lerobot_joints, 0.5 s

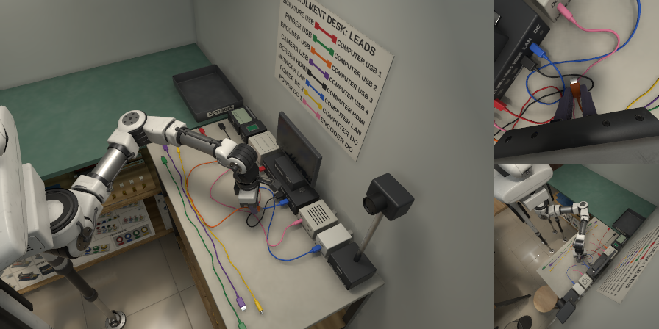R joints -50 97 83 107 -95 -86 -22, 750 -57 63, 14 -10 -99, -58 -82 0, 16. Torso joints 539. Base. Camera 444 -600 976, 30 59 -75, 89 -45 1
{"j1.pos": -49.7, "j2.pos": 96.7, "j3.pos": 82.7, "j4.pos": 106.5, "j5.pos": -94.8, "j6.pos": -85.9, "j7.pos": -22.5, "grip.pos": 14, "t1.pos": 539.3, "forward.pos": 0.0, "left.pos": 0.0, "turn_left.pos": 0.0}

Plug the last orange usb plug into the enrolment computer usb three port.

{"j1.pos": -51.8, "j2.pos": 97.5, "j3.pos": 85.2, "j4.pos": 95.2, "j5.pos": -93.1, "j6.pos": -85.6, "j7.pos": -30.3, "grip.pos": 0, "t1.pos": 538.5, "forward.pos": 0.0, "left.pos": 0.0, "turn_left.pos": 0.0}
